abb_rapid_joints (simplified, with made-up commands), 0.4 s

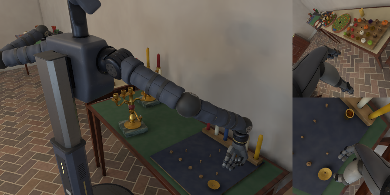R joints 13 72 -38 54 88 -64 -13, 303 -651 95, -62 16 -77, 74 -19 -64, 44, tips 15 17 124, 24 77 125, 6 76 126, -10 40 66, -21 40 59. L joints 103 141 -82 133 69 -81 42, 200 579 423, 0 0 -100, -62 -78 0, 96, tips 15 12 123, 21 -106 124, 4 -106 125, -13 -107 122, -28 -104 102. Torso joints 811. Camera -570 -929 889, 67 59 -45, 65 -76 -3
T_ROB_R: MoveAbsJ [13.4,71.8,-37.7,54.0,88.1,-63.7,-12.7], v10, fine, tool0;
T_ROB_R: g_MoveTo 44.3;
T_ROB_R: Set_thumb [14.5,17.3,124.2];
T_ROB_R: Set_index [23.6,76.6,125.5];
T_ROB_R: Set_middle [6.3,76.5,125.6];
T_ROB_R: Set_ring [-9.7,39.9,66.1];
T_ROB_R: Set_little [-21.4,39.6,59.0];
T_ROB_L: MoveAbsJ [102.7,140.5,-82.4,133.4,68.5,-80.6,42.2], v10, fine, tool0;
T_ROB_L: g_MoveTo 96.0;
T_ROB_L: Set_thumb [15.1,12.0,123.1];
T_ROB_L: Set_index [21.1,-105.7,124.2];
T_ROB_L: Set_middle [4.0,-106.2,125.3];
T_ROB_L: Set_ring [-12.5,-106.9,121.6];
T_ROB_L: Set_little [-28.1,-104.4,102.2];
Set_torso [811.1];

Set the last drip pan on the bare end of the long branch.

T_ROB_R: MoveAbsJ [5.8,71.4,-37.6,55.2,91.0,-56.8,-12.8], v150, fine, tool0;
T_ROB_R: g_MoveTo 44.2;
T_ROB_R: Set_thumb [14.2,17.3,124.5];
T_ROB_R: Set_index [23.5,76.8,125.7];
T_ROB_R: Set_middle [6.5,76.8,125.6];
T_ROB_R: Set_ring [-9.7,39.8,66.1];
T_ROB_R: Set_little [-21.2,39.5,58.7];
